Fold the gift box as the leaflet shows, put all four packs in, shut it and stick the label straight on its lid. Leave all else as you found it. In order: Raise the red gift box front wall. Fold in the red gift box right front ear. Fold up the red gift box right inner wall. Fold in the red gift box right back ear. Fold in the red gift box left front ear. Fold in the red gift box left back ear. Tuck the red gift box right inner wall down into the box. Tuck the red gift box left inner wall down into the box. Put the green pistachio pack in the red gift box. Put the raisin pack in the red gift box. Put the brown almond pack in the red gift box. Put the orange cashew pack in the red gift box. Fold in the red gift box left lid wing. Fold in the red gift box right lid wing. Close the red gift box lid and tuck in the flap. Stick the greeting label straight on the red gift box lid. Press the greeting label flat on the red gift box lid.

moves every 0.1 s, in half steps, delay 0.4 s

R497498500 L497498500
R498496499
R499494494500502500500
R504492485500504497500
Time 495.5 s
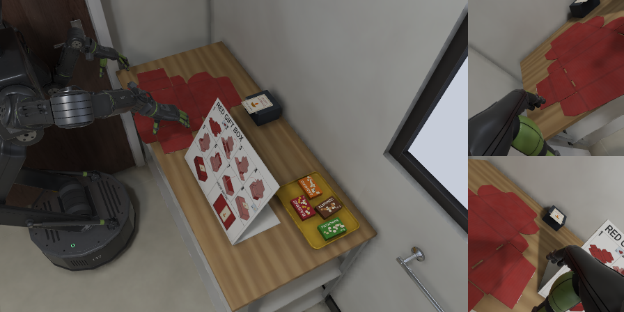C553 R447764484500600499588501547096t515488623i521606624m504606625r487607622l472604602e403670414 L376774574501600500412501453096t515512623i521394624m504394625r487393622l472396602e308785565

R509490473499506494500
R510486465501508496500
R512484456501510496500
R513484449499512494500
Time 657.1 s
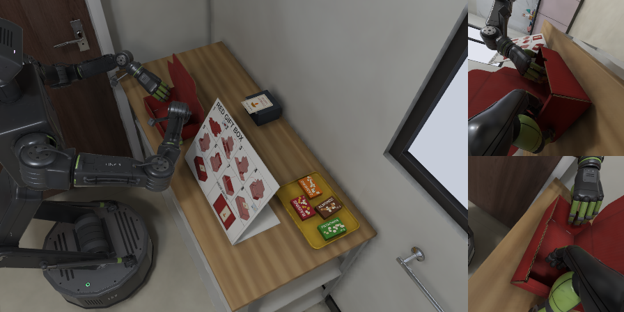C553 R450792498510599489465514593085t514497625i521598625m504595625r488597621l472597606e448732408 L431786547553583517447517583014t516466623i522437626m504437625r487438622l472440609e323766554

L499486502491500492500
Ri501494501 L500488503491498492500
L500488503491498492500
Ri501493501
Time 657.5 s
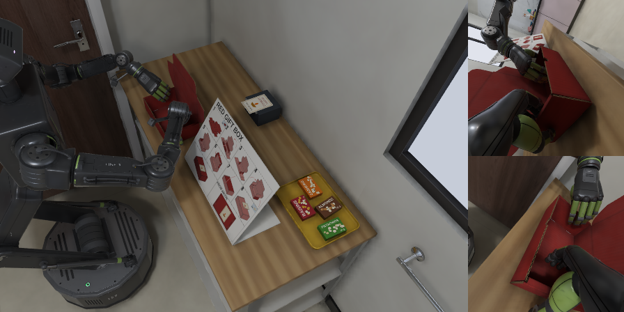C553 R450792498510599489465513593085t514497625i521598626m504598625r488597621l472597606e448732408 L431785547554583516448518583014t516466623i522437626m504437625r487438622l472440609e323766554

hold
hold
Rm499500500 L500496490510502523500t500487496i499507498m500506498r500504499
Ri501493501 L498502480521504548500t500501500i500501500m500501500r500501500
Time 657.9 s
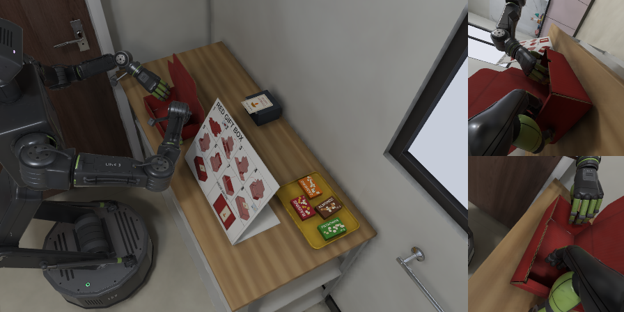C553 R450792498510599490465513593085t514497625i521597626m504598625r488597621l472597606e448732408 L431785547557582511448525582014t515466623i522437626m504437625r487437622l472440609e322767553

L498508478519502556500t500502500i500498500m500497500r500496500l500498500
L496512479514500555500t500503499i500495500m500494500r500493501l500495500
Ri500496500m501500500 L495516481511498550500t501504499i500494499m500493500r500492500l499489500
Rm501499500 L498514486510496539500t501503499i499496499m500497500r500495500l501492500
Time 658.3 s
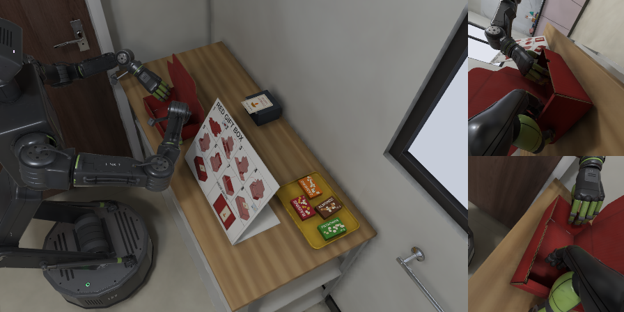C553 R450793498510599489465514593084t514497625i521595626m503597625r488597621l472597606e448732408 L430786546542589517447509584015t515468624i522437626m504438625r487439622l472440609e328763557

L499506492506498521500t501502500m500499500r500498499l501494500
Ri500496501 Lt501501501
Lt501497500r500505499l500504500
Ri499497501m501498500 Lt501492499i500503500m500502500r500505500
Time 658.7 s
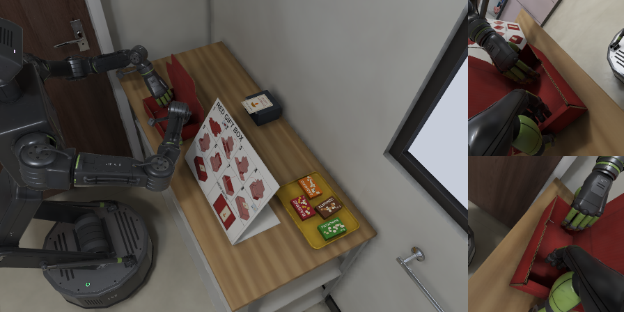C553 R450793498510599489465514593085t514497625i522596625m503598625r488597621l472597606e448732408 L429789543508596526447481583029t515475624i522431625m504431625r487431622l472431609e344758558

hold
Lt500492498i500504499
Rm500501500 Lt500491498i500505499m500503499r500501500
Ri500497501 Lt500493499i500503499l500501500
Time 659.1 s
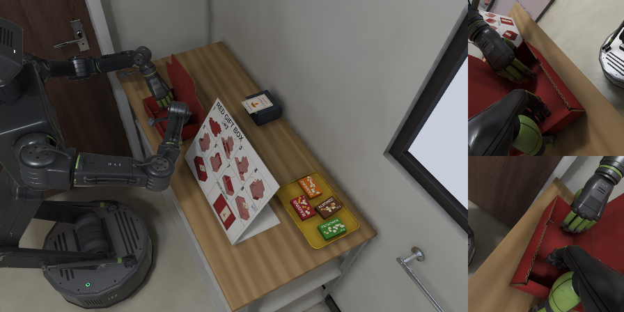C553 R450793498510599489465514593084t514497625i521596625m504597625r488597621l472597606e448732408 L429789543505596527448479583029t515475624i521430625m504431625r487434621l472433610e345758558

Lt500495499i500502500
Lt500497500i499500500m499500500
L498498499500498500500t501489497i499504499m500502499
Ri500498500 L493498499498496499500t502485496i500506499m500503499
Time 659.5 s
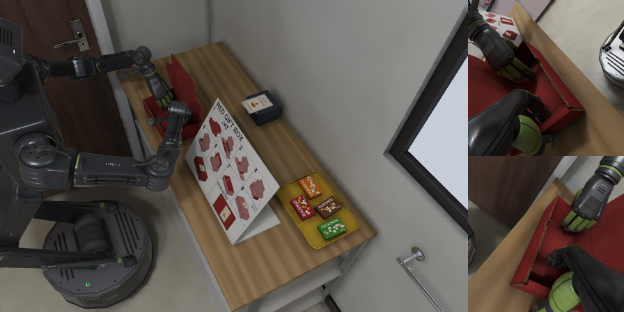C553 R450793498510599489465514592084t514497625i521596626m505597625r488597621l472597606e448732408 L428789543505596527448479583025t515473624i521433625m504434625r487436622l472434609e345758558

L490498502498496499500t502484496i500507499m501504499r500501500l500501500
L489496501498496499500t502485496i500507499m500505499
L487496503498496499500t502485496i500509498m500507498r500502500
L489494504497498497500t503484495i500511497m500509497r500504499l500501500
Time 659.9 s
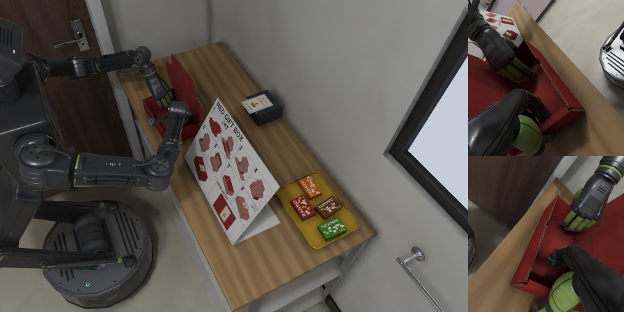C553 R450793497510599489465514593084t514497625i521596626m505597625r488597621l472597606e448732408 L428789543505596527446480582022t514471623i521433625m504434625r487436622l472435609e344758558

L492492507495500496500t503483495i500512497
Rm499499501 L494490508495500496500t503483494i499513496m501510497r501505498l500502500
L497490507t502482494i499514496
L498492506
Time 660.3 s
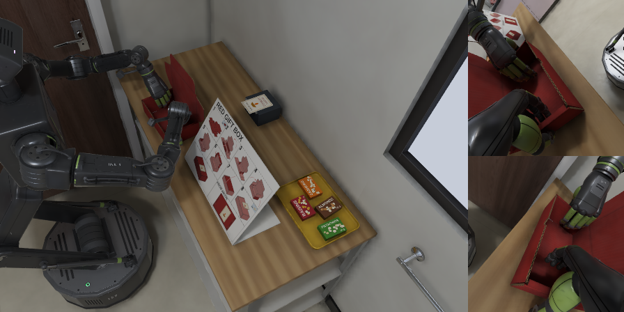C553 R450793497510599489464514592085t514497625i522597625m505597625r488597621l472597606e448732408 L426789544507597525445483581020t515468623i521433625m504433625r487436622l472436609e341758559

Ri499496501 L499494504500498500500t502482494i500514496m500509497
Lt502481493i499514496m500509497l500501500
L499492502t502481493i499514496m500509497r500503499l500502500
Ri498497501 Lt502480492i499514495m500509497r500503499
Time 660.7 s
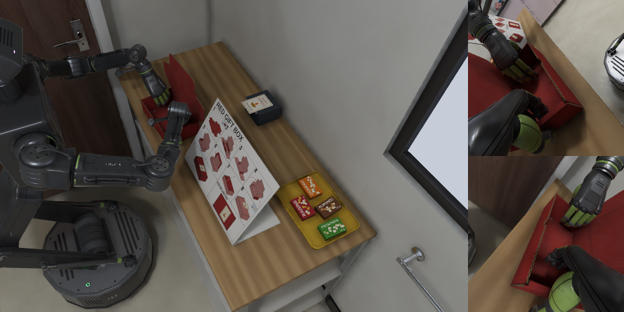C553 R450793498510599489464514592085t514497625i522597625m504597625r488597621l472597606e448732408 L426788544508597522445486582014t516465623i521436625m504436625r488438621l472438609e340758559

Rm499500500 Lt502480492m500509497r500503499l500502500
Li500512495l500502500
Li500513496m501508497
L503498500502502488500t501484494i500510497l500502500
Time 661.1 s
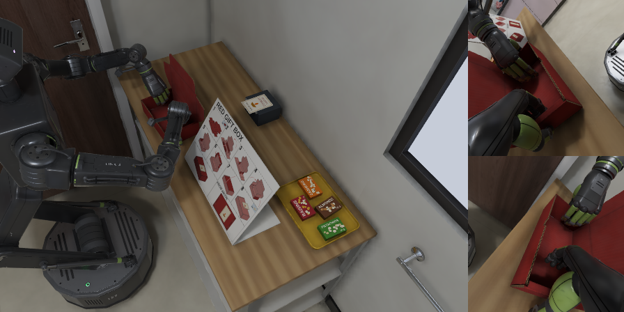C553 R450793498510599489464514592084t514497625i521596626m504596626r488597621l472597606e448732408 L425788545508597522444486582005t516461622i520441624m504440624r488440620l472439609e339758559

L507504503504502473500t501488495i499508497m500506497r500501500
Ri499497500m501500500 L511508506507502462500t500490496i499507498m500505498
L511510506510502456500t500491497i499505498e441528484
L509514508510502462500t500492498i500504499l501501499
Rm501501500 L509518508511500473500t500492498i500502499m500503499l501502499
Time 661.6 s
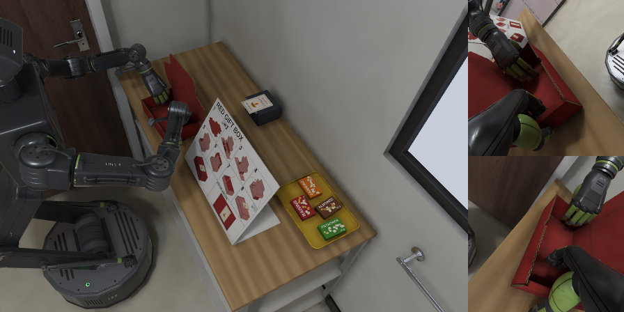C553 R450793497510599489464514592084t514497625i521597626m503596625r488597621l472597606e448732408 L426789545514596522444489582005t516461623i521442624m505441625r488441620l472442609e336759559

Ri502496501 L508518506510498485500t501492498
L505516504505498494500i500501500
L503516503t501493498l500501500
Ri503495501m501500500 L503516503
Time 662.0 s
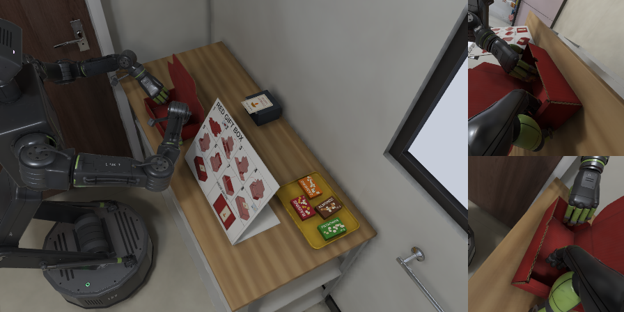C553 R450793497510599489465514593085t514497625i519597625m503597625r488597621l472597606e448732408 L429790547541587527444500583005t515463623i521443624m504442624r488440621l472441610e325764556

L502516501
L499512502
Ri503495501 Lt501492498i500502500
Ll500502499
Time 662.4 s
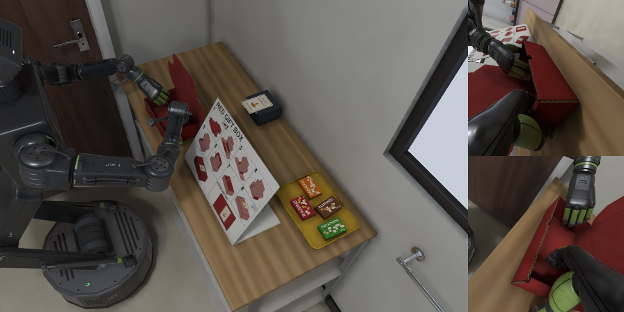C553 R450793497510599489465514593085t514497625i519598625m504597625r488597621l472597606e448732408 L430792547546583531444500583006t515463624i521442624m504442624r488440621l472441609e324765555

Ri503494501 Li500503499
Lt502484494i500507497m500505498
L502508501499502502500t504476489i499511495m500508497r500503500
L503508503t504475489
L505508504i499511496r500503499
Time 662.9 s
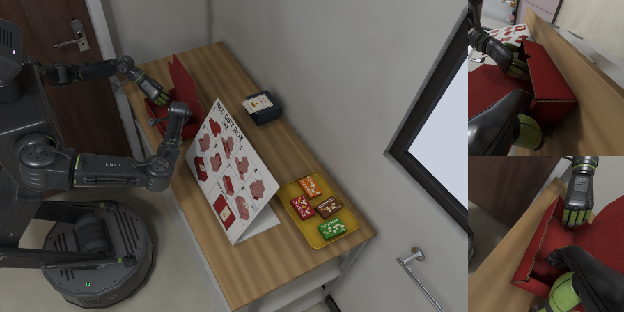C553 R450793498510599489465514593085t514497625i520598625m505597625r488597621l472597606e448732408 L430792547546583531444500583006t514463624i521443624m504442624r488440621l472441609e324765555

Ri503494501 L506508505500502503500r500504499
Ri503494501 L508508506
L508508506
Rm499500500 L506510505499500502500
Ri501496501 L500508503
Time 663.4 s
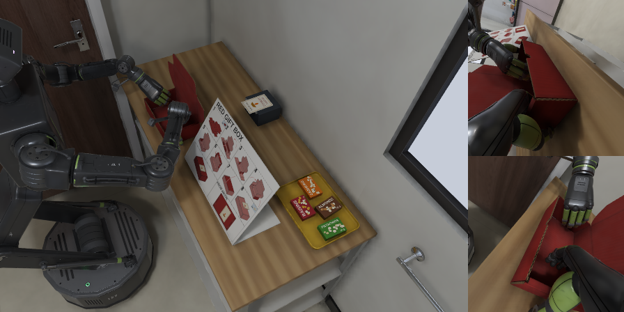C553 R450793498510599489466514593085t514497625i521597625m505597625r488597621l472597606e448732408 L431792548547583530445500584004t515462623i520443624m504442624r487441621l472441609e325765555

L494508498499496502500
Ri500497501 L494508498499494502500
Ri500498501 L496508499
Ri500499501 L499508502499500504500
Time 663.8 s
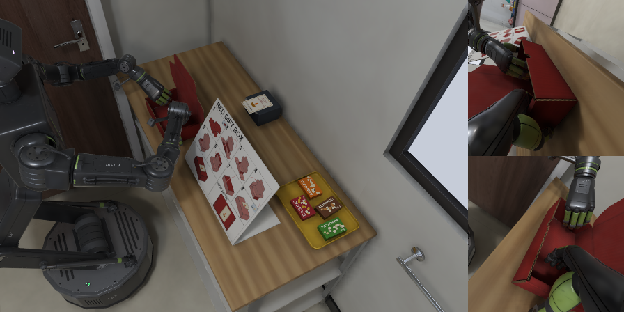C553 R450793497510599489465514593084t514497625i522595625m504597625r488597621l472597606e448732408 L432792548547583529447500585004t514462623i520444624m504442624r487441621l472441609e326765555

L500508503
Ri500499500 L502508504499502502500
Ri499500500 L503510505
hold
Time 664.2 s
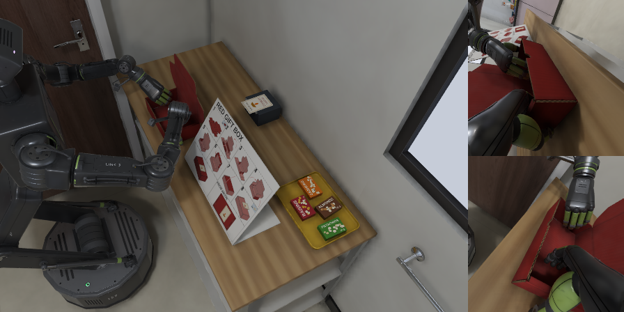C553 R450793497510599489465514593083t514497625i522594626m504597625r488597621l472597606e448732408 L432792548547583530445500584004t514462623i520444624m503442624r487441621l472441609e325765555

hold
Ri500501500
hold
Lt505477490i500510496m501507498r501504498l499502500
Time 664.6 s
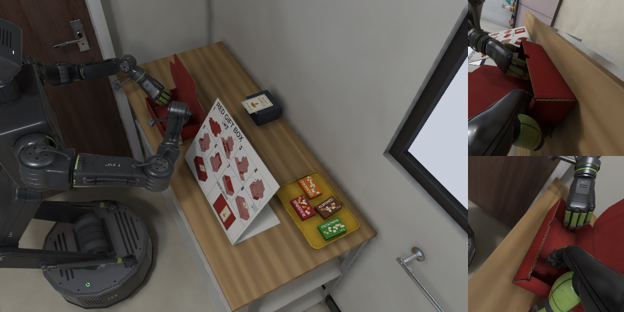C553 R450793497510599489465514593084t514497625i521595626m504597625r488597621l472597606e448732408 L432792548547583529447500585004t514462623i520444624m504442624r487441621l472441609e326765555

Ri501501499 L502506504t502488496i500505498m500503499r500502499l500501500
Ri501502499 L502502504t500501500i500499500m499500500r500499500l500499500
R501506496 L500500503t500502500i500498500m500498500r500497500l500497500
R501492496 L499496502t500504500i500496500m500496500r500496500
R501468496 L496484499499500502500t500513500i500488500m501492499r500489500l500491500
R498440496 L491468495t500521500i500480501m501485500r500488500l500484501
R497424497498500499500i499500500e509458502 L488458490502498501500t500517501i500484501m500486501r500489500l500487501
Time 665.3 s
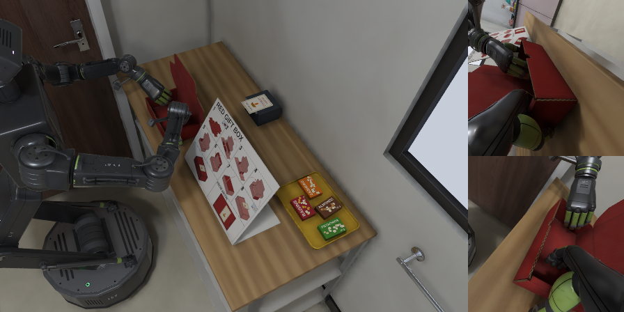C553 R450793497510599488465514592084t514497625i521596625m504597625r488597621l472597606e448732408 L432792548547583529447500585007t514464624i521442624m503441625r487440621l472440609e326764556

R502418501e508454509 L487454487502494504500m500489501r500491500l501488499
R503426493502506501500e508464491 L490450487502484507500l501494499
R504442473507520503500e508476458 L490444484501474511500
R503458448516534505500 L489444473497464513500t501500500
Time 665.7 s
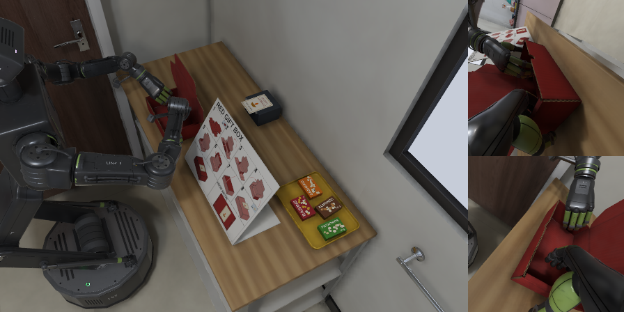C553 R450784497511598486465517592085t514497625i522597625m504597625r488597621l472597606e450726408 L431788548546584529447500585036t514479624i521426625m504429624r487429621l472427610e325762557

R499470428522546508500 L490452458491456511500
R497478418522552510500 L490462448482452509500
R497480418522552510500 L490468446478450508500e548524472
R498486442517538508500 L491470447477448507500
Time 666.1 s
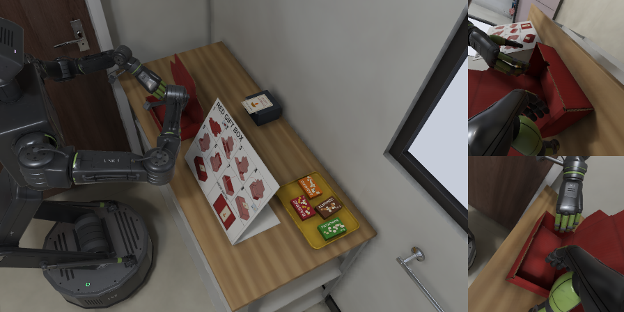C553 R451770494509599489474513596085t514497625i521597625m504597625r488597621l472597606e451720399 L428777546536586536435496576048t514485625i521422625m504422625r487422621l473419609e330760559

R497494475507518503500 L491472447477448507500
L493480464483462505500
L497490485493482502500
L497496497
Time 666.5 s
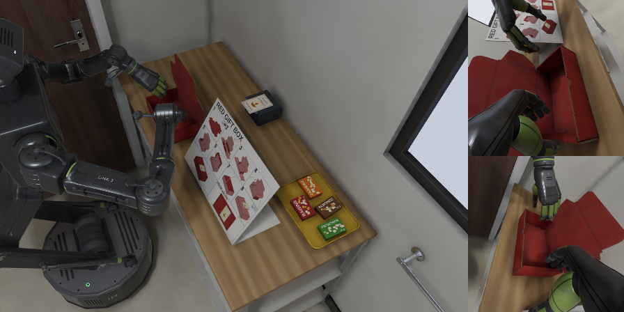C553 R451765477501600504511496599085t514497625i521597625m504597625r488597621l472597606e448722375 L425769535517593533412499548048t515485625i521422625m504422625r487422621l473419609e340765553

hold
hold
hold
L498500499
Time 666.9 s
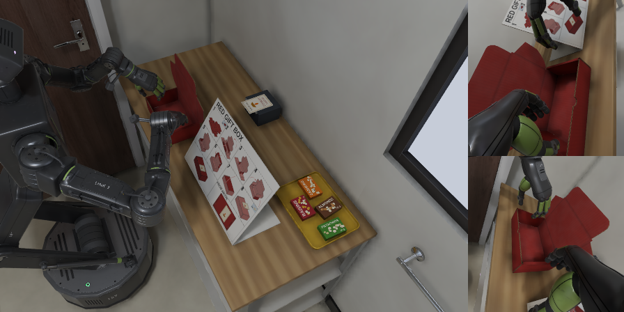C553 R451765476501600506516494599085t514497625i521597625m504597625r488597621l472597606e447722374 L424766528508596527404500527048t515485625i521422625m504422625r487422621l473419609e346766550

L497500500
L496500502
hold
hold
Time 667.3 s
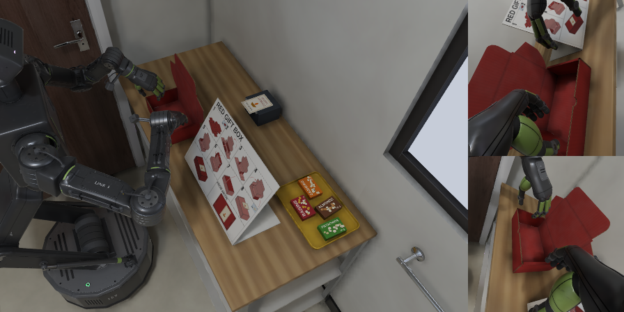C553 R451765476501600506515494599085t514497625i521597625m504597625r488597621l472597606e447722374 L424766528508596527404500527048t515485625i521422625m504422625r487422621l473419609e346766550

R500496497501502498500i500497500m500498500r500499500l500499500 L497496497497504500500t500501500i500499500m500499500r500499500l500499500
R505496481509520495500t501509499i500493500m500495500r500495500l501496502 L486490489483518505500t500509500i500491500m500491500r500490500l500494500
R510494465520538491500m500495500l501495502 L476482478469530506500
R511492455526544487500t500503499i500493500m500495500r500495500l500494502 L472476475464538507500
